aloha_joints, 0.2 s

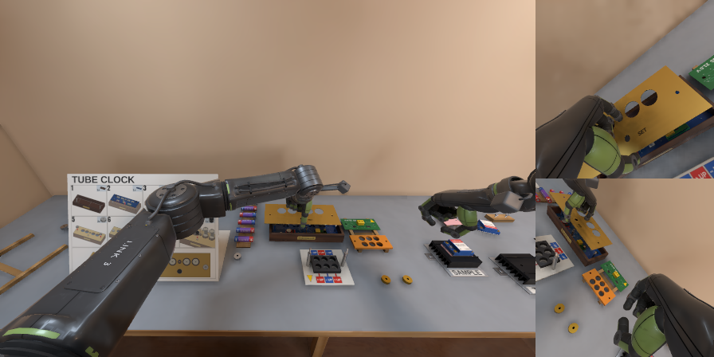R joints 88 64 -74 91 93 -69 -6, 537 -319 975, -1 -1 -100, 84 54 -1, 4, tips 17 33 106, 18 61 108, 7 44 74, -10 40 66, -22 39 59. L joints 87 10 -89 70 57 -79 74, 613 10 878, -8 -3 -100, -98 -19 8, 31, tips 15 -16 124, 15 -81 125, 7 -44 65, -10 -42 57, -22 -41 52. Torso joints 341. Base. Camera 111 18 1332, 84 18 -52, 21 -98 0
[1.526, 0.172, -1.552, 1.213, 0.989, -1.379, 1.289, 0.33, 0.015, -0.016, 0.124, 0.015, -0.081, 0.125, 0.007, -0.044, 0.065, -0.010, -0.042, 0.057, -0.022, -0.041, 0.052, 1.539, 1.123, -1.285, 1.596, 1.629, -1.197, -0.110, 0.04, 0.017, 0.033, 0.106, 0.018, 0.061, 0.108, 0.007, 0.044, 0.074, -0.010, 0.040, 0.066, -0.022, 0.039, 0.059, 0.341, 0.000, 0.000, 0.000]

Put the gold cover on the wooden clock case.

[1.506, 0.135, -1.561, 1.198, 0.968, -1.381, 1.315, 0.17, 0.016, -0.023, 0.124, 0.016, -0.075, 0.125, 0.007, -0.044, 0.065, -0.011, -0.042, 0.057, -0.021, -0.040, 0.053, 1.539, 1.122, -1.285, 1.596, 1.629, -1.197, -0.109, 0.04, 0.017, 0.033, 0.106, 0.018, 0.061, 0.108, 0.007, 0.044, 0.074, -0.010, 0.040, 0.065, -0.021, 0.040, 0.059, 0.341, 0.000, 0.000, 0.000]
